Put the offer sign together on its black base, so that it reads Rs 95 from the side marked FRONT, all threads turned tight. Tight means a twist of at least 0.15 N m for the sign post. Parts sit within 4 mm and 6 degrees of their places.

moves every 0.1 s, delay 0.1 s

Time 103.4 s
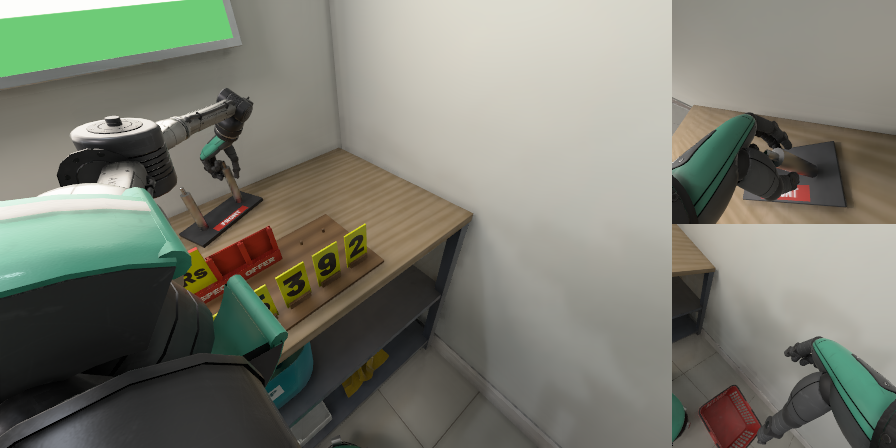C541 R584523209500600499561501579096t515488623i521606624m504606625r487607622l472604602e563523120 L408591421501600501600499501032t515476625i524430625m506430625r490459566l479460559e430534335 E548536

L502500499499492500500
hold
L499499500
hold
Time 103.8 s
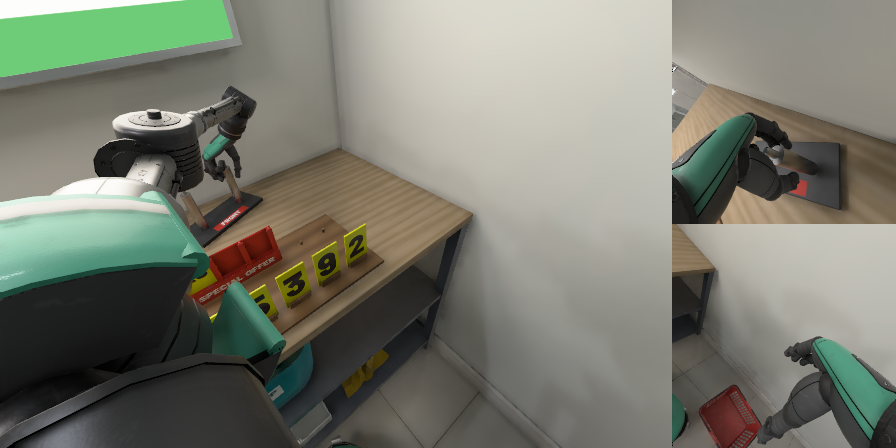C541 R584523209500600499561501579096t515488623i521606624m504606625r487607622l472604602e563523120 L409591421500600500600500508032t515476625i524430625m506430625r490459566l479461560e435534337 E548536

hold
hold
Lt500499500
Lt500493500i500506500m500506500
Lt500489500i500511500m500511500
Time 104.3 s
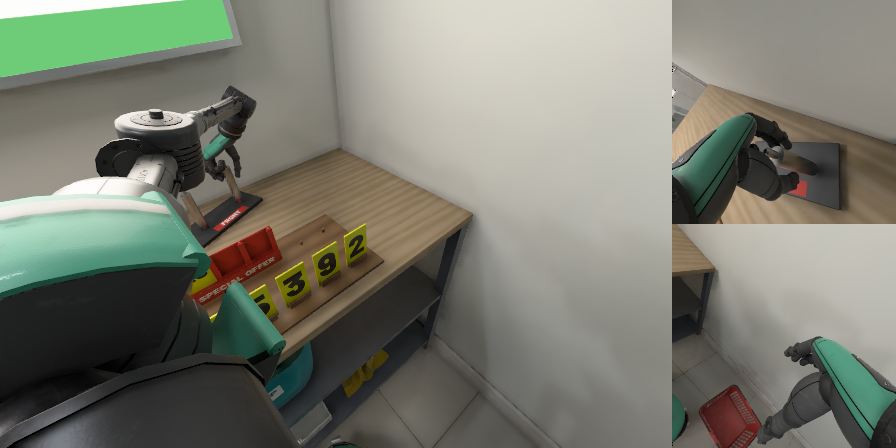C541 R584523209500600499561501579096t515488623i521606624m504606625r487607622l472604602e563523120 L409591421500600500600500508031t515476625i524430625m506430625r490459566l479461560e435534337 E548536

Lt500497500i500504500m500503500
Lt501493498i499502499m500502499r500500499l500499499
Lt502482493i498506497m500506496r500500497l501500497
Lt503473489i498512496m500511495l501500497
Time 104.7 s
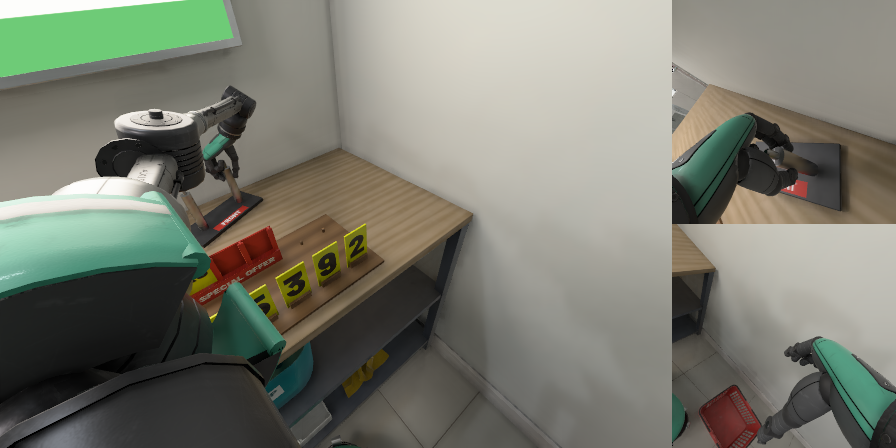C541 R584523209500600499561501579096t515488623i521606624m504606625r487607622l472604602e563523120 L409591421500600500600500508019t515469624i524435625m506435625r490459565l478461559e435534337 E548536

L499499500500509500500t502476490m500511495r500500497l501499497
L498498500500523500500t503476491i498514496m500513495r500500497l501500497
L498497500501534500500l500500498
L498497500501542500500t503475490r500500497l500500498
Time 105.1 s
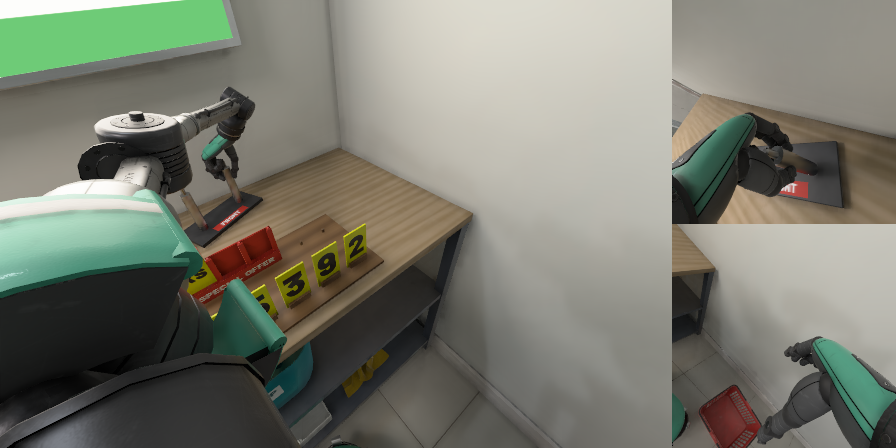C541 R584523209500600499561501579096t515488623i521606624m504606625r487607622l472604602e562523120 L409591420500600499599500487017t515468624i523436625m506436625r490460561l479461555e422535331 E548536

L499498500501548500500e455516465
L499497501501552501500m499511495r500499497l500499498
L499497501501554501500e470521468
L498497501501554500500
